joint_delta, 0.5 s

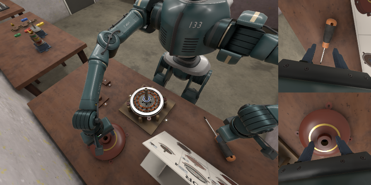R joints 93 -5 -122 33 -61 76 -42, 611 -34 51, 0 0 -100, 97 -25 0, 64. L joints 120 86 -127 129 -92 89 97, 300 362 76, -10 6 -99, 81 -58 -12, 50. Torso joints 379. Base. Camera 604 220 623, -39 -41 -82, -64 77 -8

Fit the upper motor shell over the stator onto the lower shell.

R495504501504499491499460 B500500500
